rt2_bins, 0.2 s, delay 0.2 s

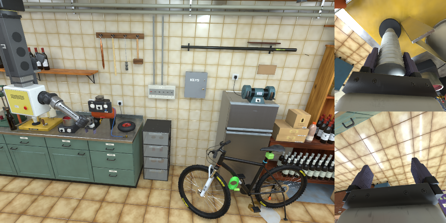R 302 -412 1069, 0 0 -100, 0 -100 0, 94. L 481 607 1126, 0 0 -100, 79 -62 0, 56. Base. Camera -1314 -1726 2157, 89 22 -39, 25 -97 2

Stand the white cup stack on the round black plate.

0 128 128 128 128 128 128 0 128 128 125 128 128 128 122 128 128 128
